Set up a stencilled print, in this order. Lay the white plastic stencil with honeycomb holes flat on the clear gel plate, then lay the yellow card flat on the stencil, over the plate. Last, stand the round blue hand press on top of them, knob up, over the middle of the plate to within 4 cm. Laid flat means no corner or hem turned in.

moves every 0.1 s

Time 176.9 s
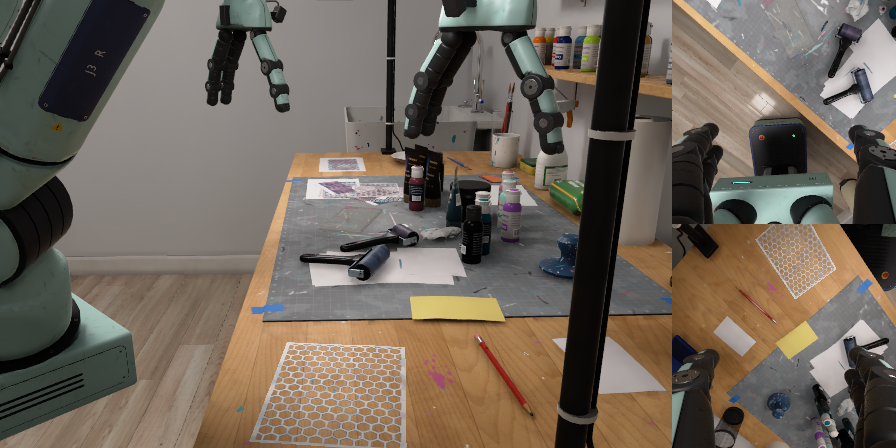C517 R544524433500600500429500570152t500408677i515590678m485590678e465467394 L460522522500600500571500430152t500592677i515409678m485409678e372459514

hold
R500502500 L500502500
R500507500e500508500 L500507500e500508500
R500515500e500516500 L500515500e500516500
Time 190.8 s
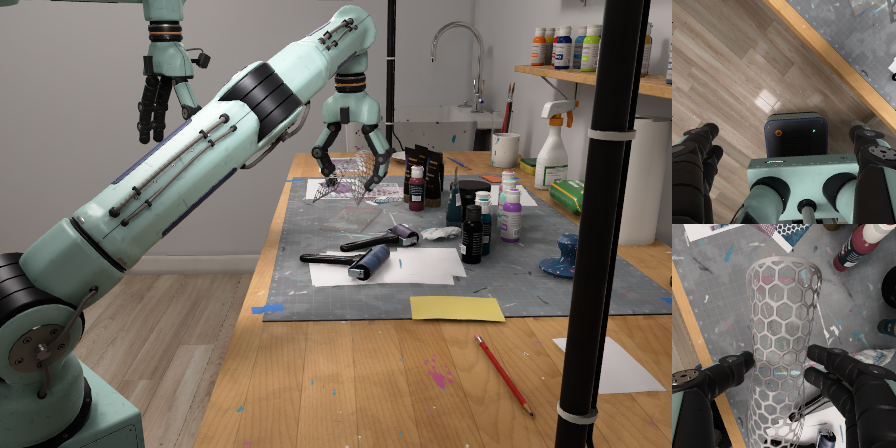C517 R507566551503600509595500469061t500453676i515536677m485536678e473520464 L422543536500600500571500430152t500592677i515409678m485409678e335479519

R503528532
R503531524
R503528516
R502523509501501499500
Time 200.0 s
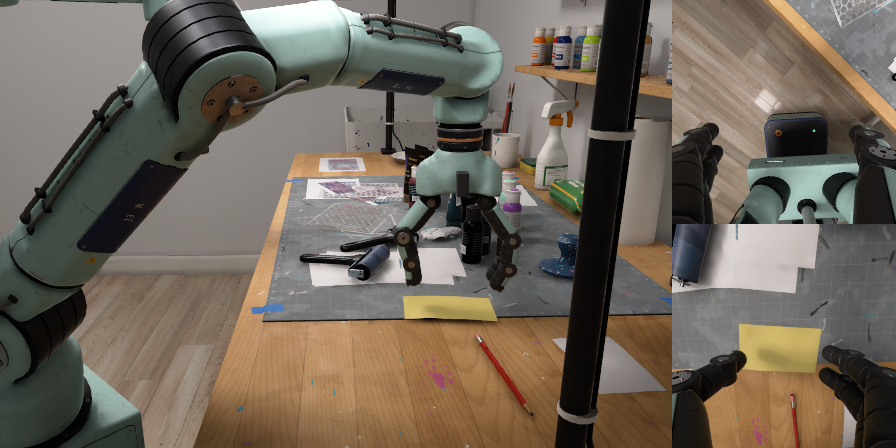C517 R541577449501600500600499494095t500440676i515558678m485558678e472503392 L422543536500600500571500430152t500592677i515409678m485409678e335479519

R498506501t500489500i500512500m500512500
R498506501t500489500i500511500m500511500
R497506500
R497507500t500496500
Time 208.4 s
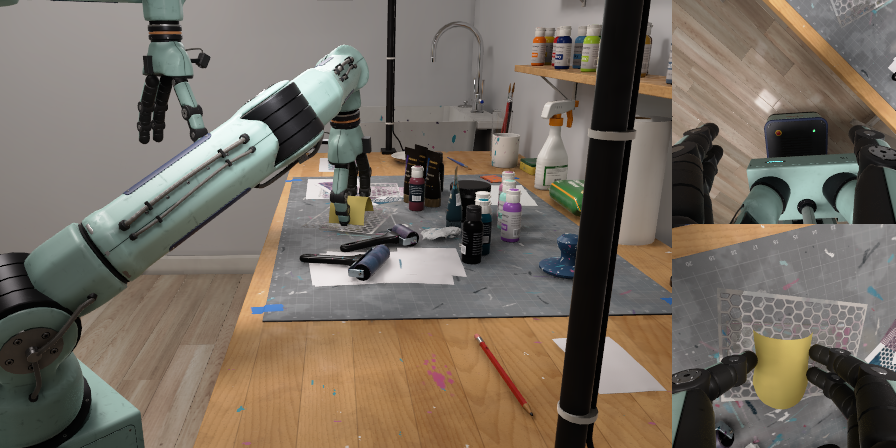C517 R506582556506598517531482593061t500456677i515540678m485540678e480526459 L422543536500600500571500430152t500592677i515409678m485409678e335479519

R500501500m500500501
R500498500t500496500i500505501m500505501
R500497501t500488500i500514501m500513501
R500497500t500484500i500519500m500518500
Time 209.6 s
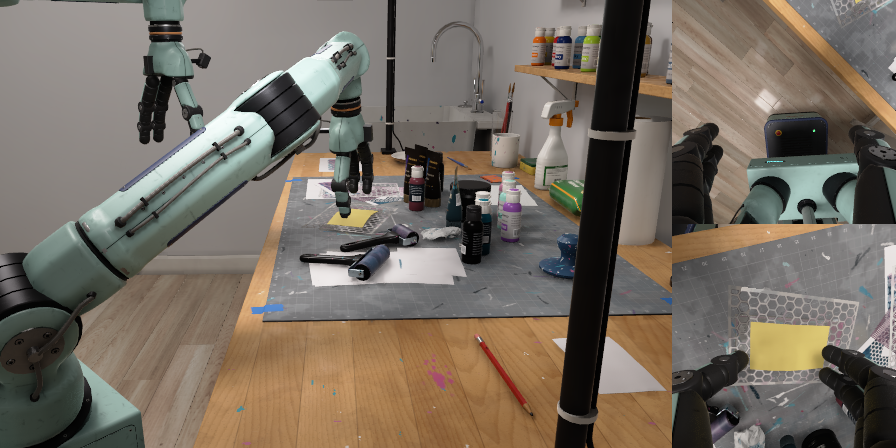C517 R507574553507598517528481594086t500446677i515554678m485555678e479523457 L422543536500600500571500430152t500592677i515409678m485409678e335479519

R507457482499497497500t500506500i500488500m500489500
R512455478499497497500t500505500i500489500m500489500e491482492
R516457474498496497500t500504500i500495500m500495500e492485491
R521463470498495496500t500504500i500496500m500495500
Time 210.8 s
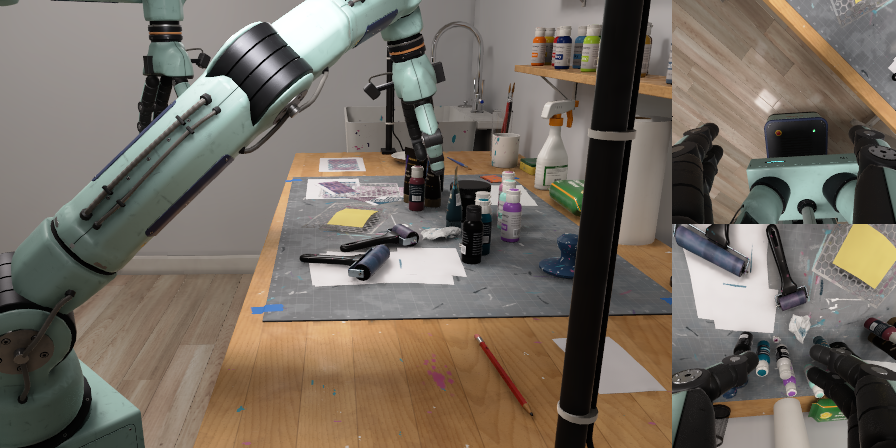C517 R544547512528595514494487599061t500457676i515541678m485541678e478509433 L422543536500600500571500430152t500592677i515409678m485409678e335479519

R539500463498492492500
R539500464498492492500
R538500464498492493500
R538501464497491492500
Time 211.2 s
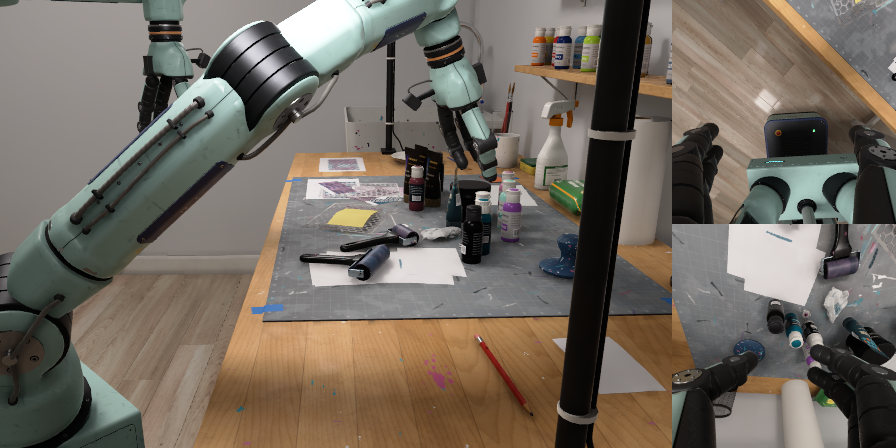C517 R560547497536592515481491598062t500457677i515541678m485541678e480509422 L422543536500600500571500430152t500592677i515409678m485409678e335479519

R539503464497491491500
R538508468498492492500e509508479
R538515473498493494500e512513483
R535521480498495495500e512515489
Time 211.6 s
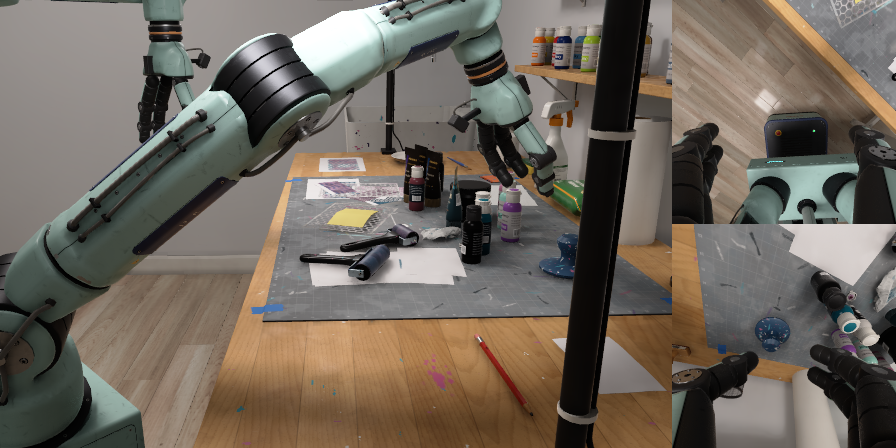C517 R577552484544588517469498595062t500457677i515541678m485541678e484512414 L422543536500600500571500430152t500592677i515409678m485409678e335479519

R529523487499496496500
R523523493499497497500
R518520495500498497500
R510511498500499498500
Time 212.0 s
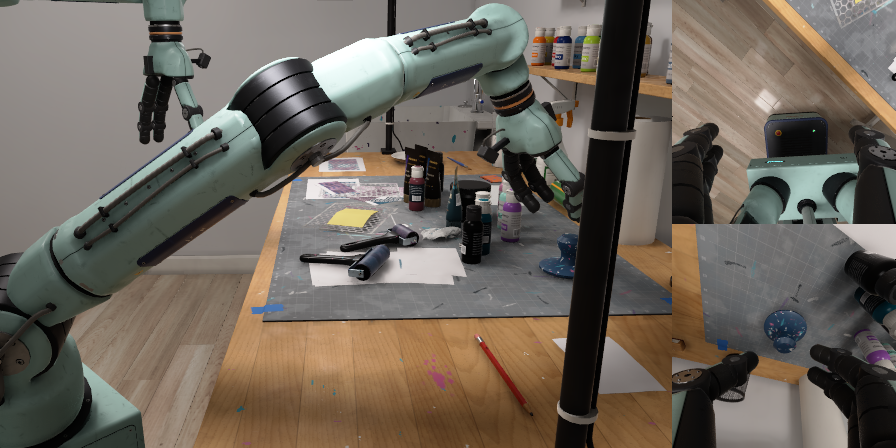C517 R586561481546587518465500594062t500457677i515541678m485541678e488518412 L422543536500600500571500430152t500592677i515409678m485409678e335479519

R503503499
hold
hold
R504509502t500502500i500498500m500498500
R507518505
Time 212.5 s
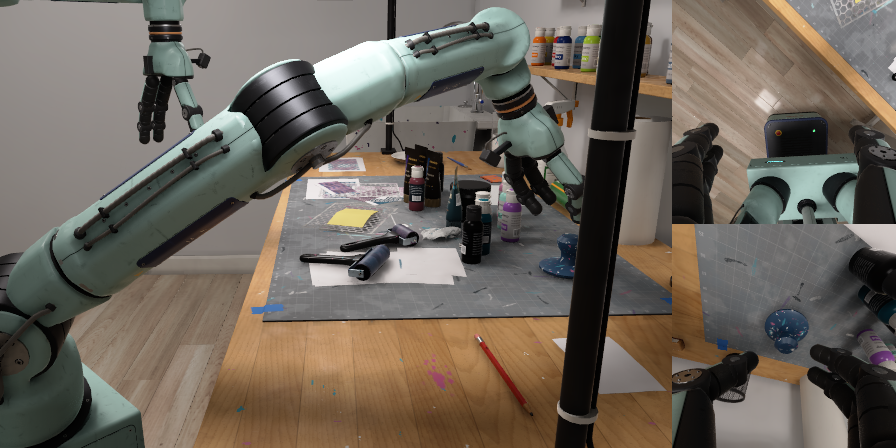C517 R587562481547587518465500594061t500457677i515541678m485541678e489519412 L422543536500600500571500430152t500592677i515409678m485409678e335479519

R510524506t500510498i500492499m500492499
R511523506t500502500i500498500m500498500
R511522505t500507499i500494499m500494499
R510520504t500497501i500502500m500502500
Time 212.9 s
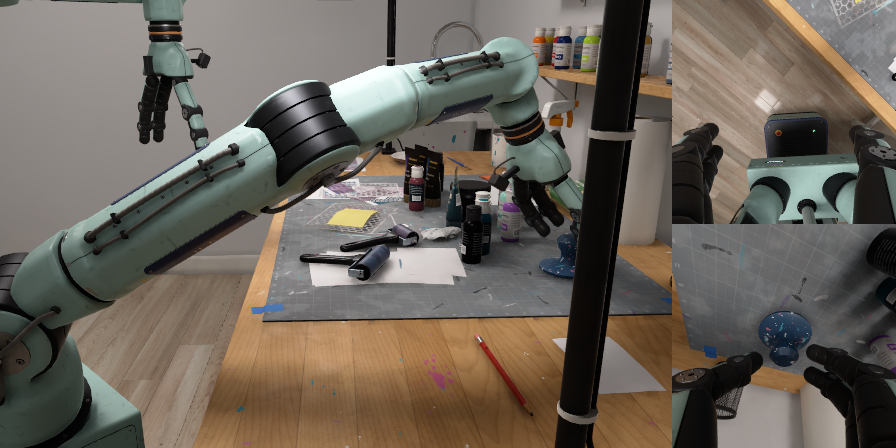C517 R592572484547587517465500594051t500463676i515536678m485536678e492524414 L422543536500600500571500430152t500592677i515409678m485409678e335479519

R508515503
R505510502m500503501
R503506501
Re503504498
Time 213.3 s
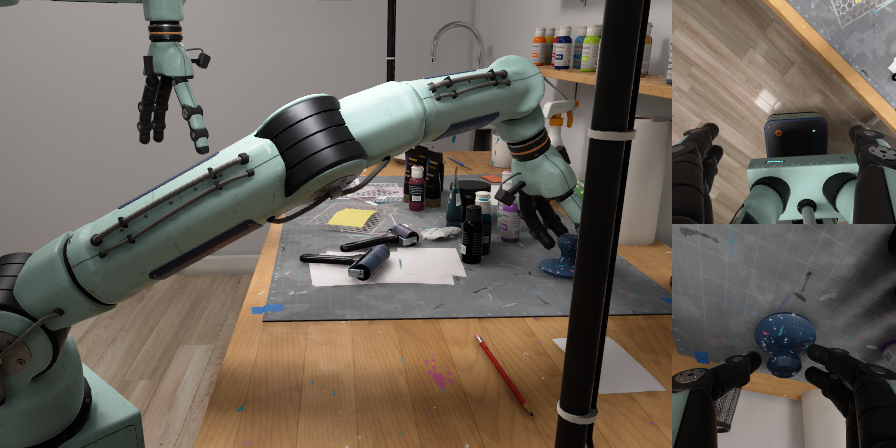C517 R594578485547587518465500594055t500461676i515538678m485538678e494527416 L422543536500600500571500430152t500592677i515409678m485409678e335479519

hold
hold
Rt500502500i500499501m500498500
R500501501t500505500i500496501m500494500
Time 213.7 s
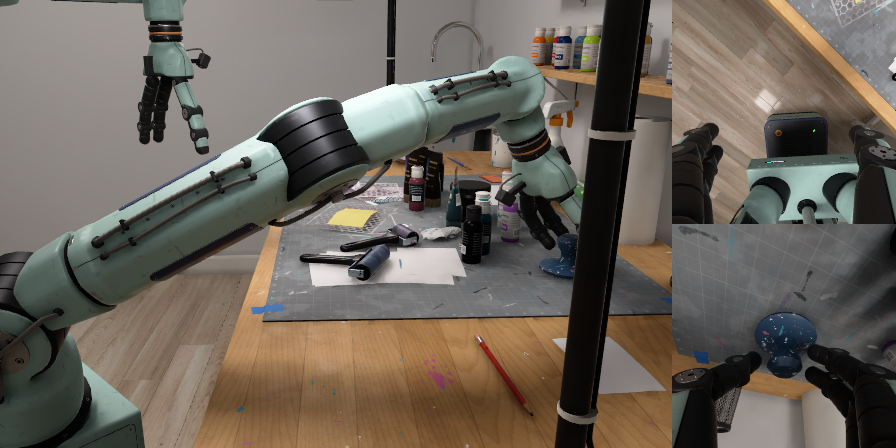C517 R594578485547587518465500594054t500461677i515538678m485538678e495528415 L422543536500600500572500430152t500592677i515409678m485409678e335479519

Rt500508500i500492500m500491500
Rt500510500i500489500m500489500
Rt500511500i500488500m500489500
Rt500504500i500497500m500499500
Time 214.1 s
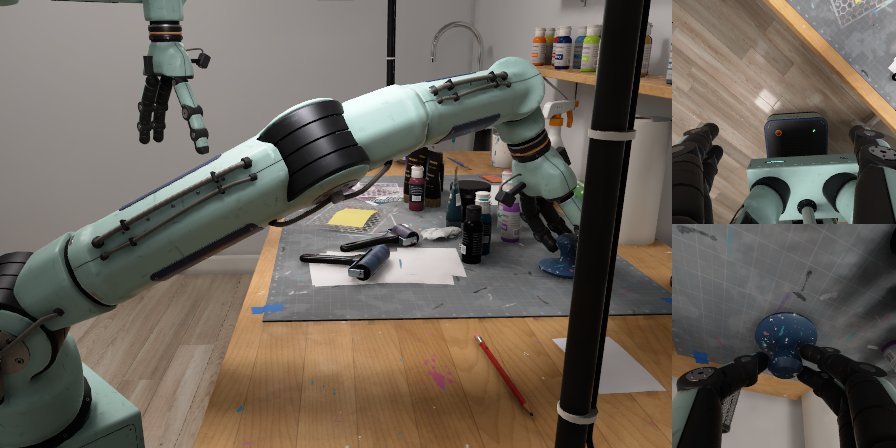C517 R594578485547587518465500594034t500471677i515528679m485526678e495528415 L422543536500600500571500430152t500592677i515409678m485409678e335479519

Rt500502499i500498499m500499499
Rt500505498i500496498m500497499
R500499500t500507497i500494498m500495498
R500497500
R499493500t500508498i500493498m500495499
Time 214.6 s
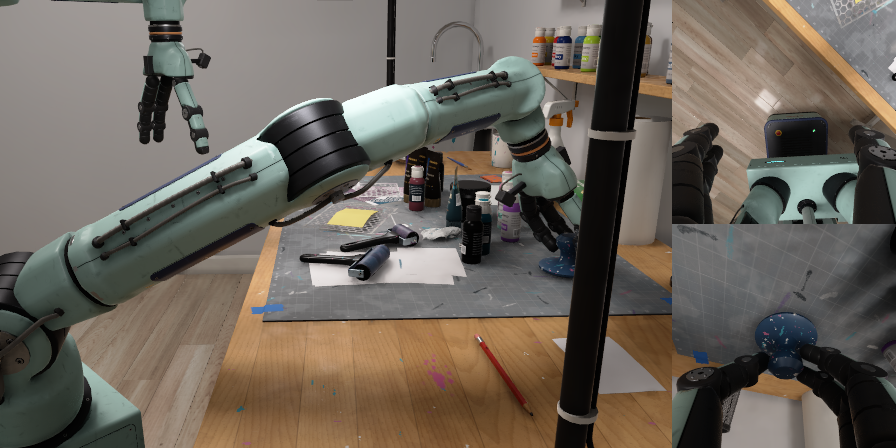C517 R594577485547587518465500594033t500472676i515529678m485526678e495528415 L422543536500600500571500430152t500592677i515409678m485409678e335479519

R499489500
R500483500
R500478500t500507498
R499474500
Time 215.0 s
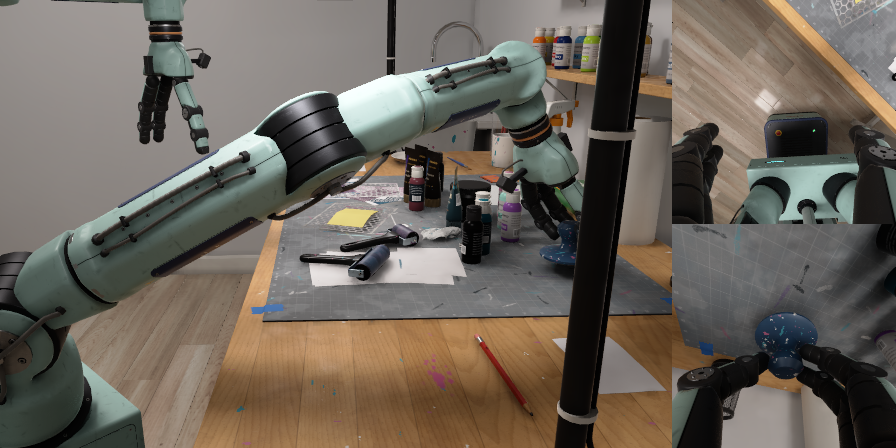C517 R594571485547587518465500594033t500472676i515528678m485526678e493526418 L422543536500600500571500430152t500592677i515409678m485409678e335479519

R500473499
R500482500
hold
R500500500
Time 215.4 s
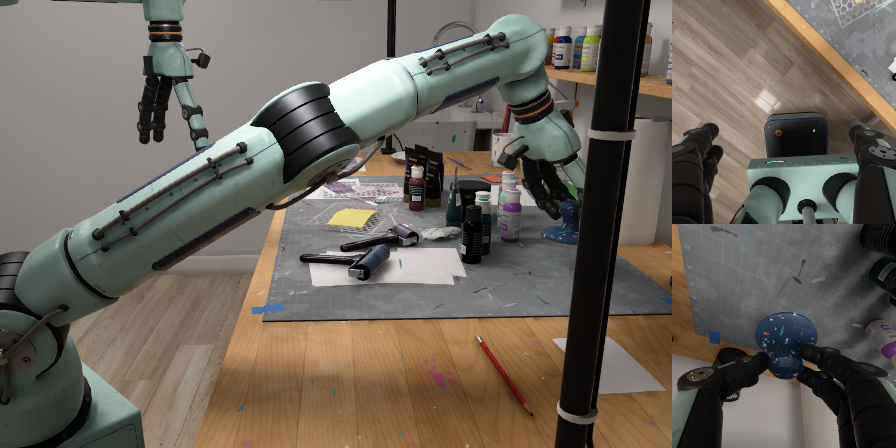C517 R594564485547587518465500594033t500472676i515528678m485526678e492525421 L422543536500600500571500430152t500592677i515409678m485409678e335479519

hold
R498499499
R487499496500498500500
R475498492500497500500
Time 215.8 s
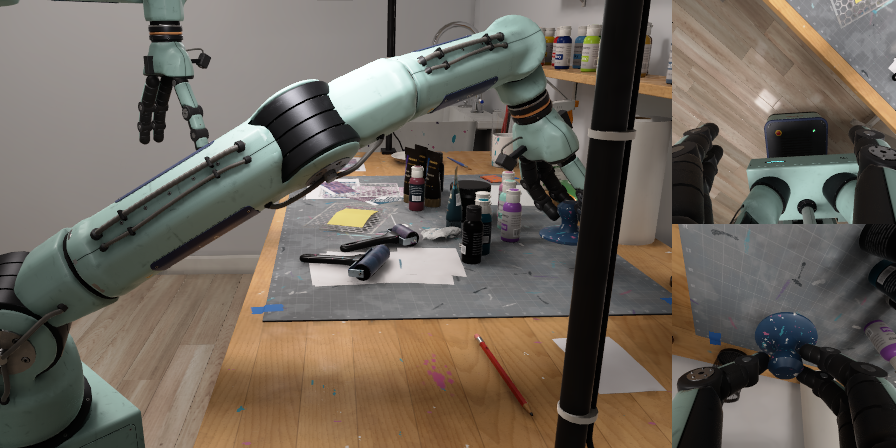C517 R592564484547587518464500593033t500472676i515528678m485526678e491523418 L422543537500600500572500430152t500592677i515409678m485409678e335479519

R465497488500496500500e485478457
R460497487500496500500e481478457
R456498486500495500500
R451497485500495501500
